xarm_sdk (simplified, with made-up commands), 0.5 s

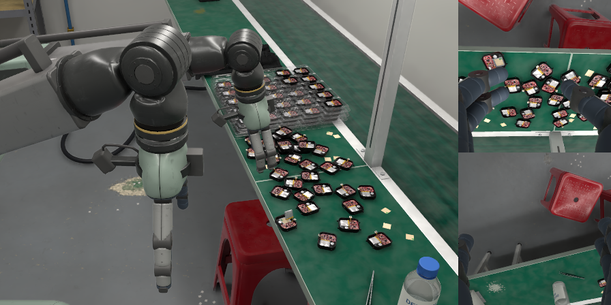R 599 -299 277, 0 0 -100, 0 100 0, 126, tips 0 -75 146, 12 74 147, -12 74 147. L 743 99 135, 16 8 -98, -23 97 4, 55, tips 0 37 146, 12 -36 147, -12 -35 147. Camera 673 -797 742, 0 83 -56, 100 0 1
right.set_servo_cartesian([599.5, -298.9, 277.0, 180.0, 0.0, 180.0])
right.set_gripper_position(850)
right.move_thumb(0.0, -74.9, 145.6)
right.move_index(11.5, 73.6, 146.8)
right.move_middle(-11.5, 73.6, 146.8)
left.set_servo_cartesian([742.7, 99.5, 135.4, 177.5, 10.3, -167.0])
left.set_gripper_position(372)
left.move_thumb(0.0, 36.8, 145.7)
left.move_index(11.5, -35.6, 146.6)
left.move_middle(-11.5, -35.4, 146.6)

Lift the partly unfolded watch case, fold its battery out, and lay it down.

right.set_servo_cartesian([599.5, -298.6, 277.1, 180.0, 0.0, 180.0])
left.set_servo_cartesian([783.5, 45.3, 93.1, 176.8, 14.0, -220.7])
left.set_gripper_position(376)
left.move_thumb(0.0, 37.1, 145.8)
left.move_index(11.5, -36.0, 146.6)
left.move_middle(-11.5, -35.8, 146.6)
